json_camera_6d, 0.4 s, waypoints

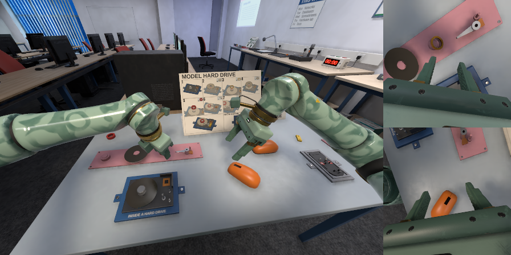R 138 64 426, -42 73 55, -3 -61 79, 75. L -109 89 470, 7 61 79, 80 45 -41, 46. Base. Camera 428, 0 -79 -61
{"right": {"position": [0.138, 0.064, 0.426], "rotation": [-0.908, -0.314, -0.276, -0.029, -0.611, 0.791], "gripper": 0.075}, "left": {"position": [-0.109, 0.089, 0.470], "rotation": [0.601, -0.660, 0.451, 0.796, 0.446, -0.410], "gripper": 0.046}, "base": [0.000, 0.000, 0.000]}

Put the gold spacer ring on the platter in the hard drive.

{"right": {"position": [0.138, 0.065, 0.426], "rotation": [-0.909, -0.313, -0.275, -0.029, -0.610, 0.792], "gripper": 0.075}, "left": {"position": [-0.101, 0.087, 0.479], "rotation": [0.804, -0.453, 0.386, 0.595, 0.583, -0.554], "gripper": 0.054}, "base": [0.000, 0.000, 0.000]}
